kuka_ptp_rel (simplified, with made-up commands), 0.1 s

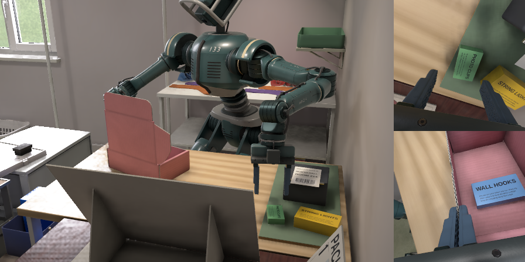R joints 52 27 -58 92 -87 70 -52, 450 17 67, -13 73 -67, 98 18 0, 2. L joints 75 80 -79 77 79 -74 39, 457 607 87, 19 17 -97, -66 75 0, 66. Torso joints 298. Base. Camera 1232 1168 594, -63 -70 -34, -74 68 -2

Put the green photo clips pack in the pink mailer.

R: PTP_REL {A1 -0.02, A2 0.04, A3 0.02, A4 0.05, A5 0.01, A6 -0.01, A7 -0.01}
R: GRIP(0.0)
L: PTP_REL {A1 -1.01, A2 -0.36, A3 -0.23, A4 -1.32, A5 0.43, A6 1.43, A7 -0.75}
